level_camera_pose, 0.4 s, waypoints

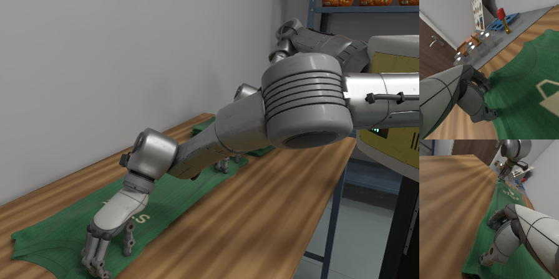R 70 455 956, -2 100 -2, -60 -3 -80, 72, tips 11 7 134, 25 95 136, 7 95 135, -11 95 131. L -195 455 518, -2 100 -3, 59 3 80, 49, tips 13 -18 134, 24 -84 135, 7 -84 135, -12 -84 132. Base. Camera 475, 0 36 93, 100 0 0
R517614489498600498440497420072t500500500i500500500m500500500r500500500 L451614379498600497559503580049t500500500i500500500m500500500r500500500 B500500500

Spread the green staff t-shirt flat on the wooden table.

R517606489498600497440496420063t500508500i499496500m500498500r500494500 L451607380498600497559504580050t500500499
